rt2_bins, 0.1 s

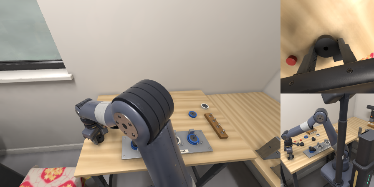R 379 336 18, 0 0 -100, -91 41 0, 46. Base. Camera 27 147 583, 78 -7 -62, -9 -100 0

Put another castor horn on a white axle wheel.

0 128 127 138 128 128 128 171 128 128 128
